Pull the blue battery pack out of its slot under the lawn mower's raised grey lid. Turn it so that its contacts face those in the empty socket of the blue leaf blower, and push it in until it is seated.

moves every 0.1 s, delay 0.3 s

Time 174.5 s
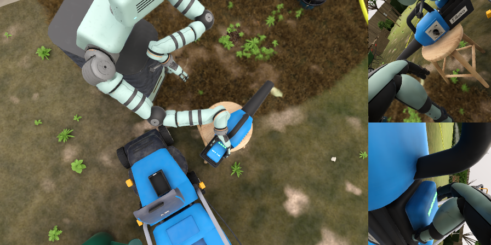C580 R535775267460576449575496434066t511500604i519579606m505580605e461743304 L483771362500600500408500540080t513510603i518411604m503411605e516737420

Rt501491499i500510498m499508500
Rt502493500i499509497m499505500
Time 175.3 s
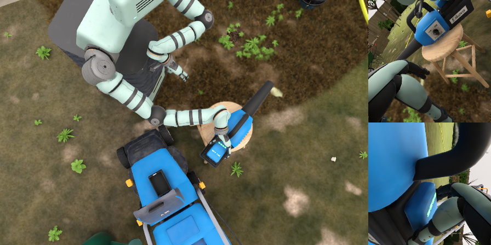C580 R536774268459576449575496434080t512491604i518592603m504587605e462742305 L483772362500600500408500540080t513510603i518411604m503411605e516738420

R512464517
R511462516
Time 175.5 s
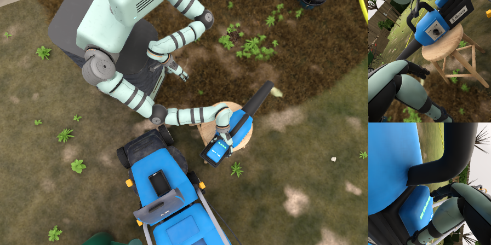C580 R538771269459576450575496434080t513490603i518590604m504589605e463742305 L483772362500600500408500540080t513510603i518411604m503411605e516738420

R509464514
R507469512
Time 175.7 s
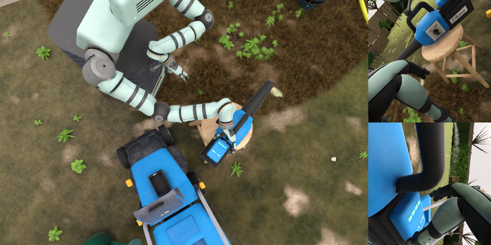C580 R541764273460576450575496434080t513489603i518590604m504589605e466740308 L483771362500600500408500540080t513510603i518411604m503411605e516738420

R505476509
R503483506
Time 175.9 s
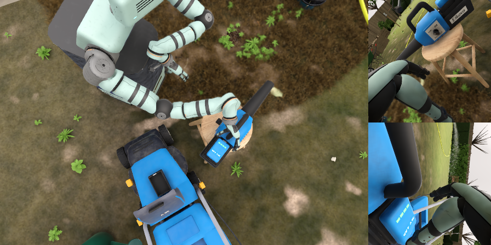C580 R543756276460576450575496434080t512489603i518590604m504589605e469736310 L483771362500600500408500540080t513510603i518411604m503411605e516738420

R501490503
hold
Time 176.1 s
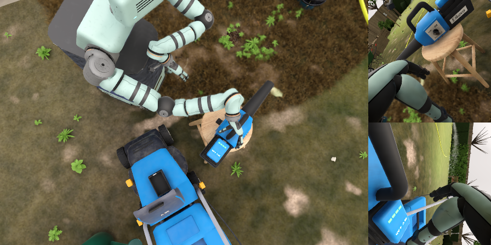C580 R545749279460576450575496434080t512490603i518590604m504589605e473732313 L483771362500600500408500540080t513510603i518411604m503411605e516738420

R499498501
hold
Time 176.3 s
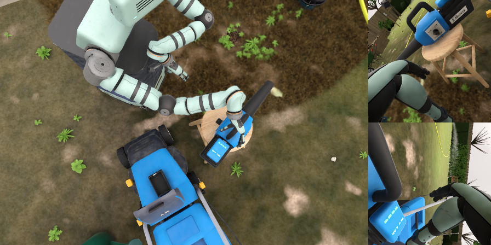C580 R546747279460576450575496434080t512490603i518590604m504589605e473731313 L483771362500600500408500540080t513510603i518411604m503411605e516738420

hold
hold
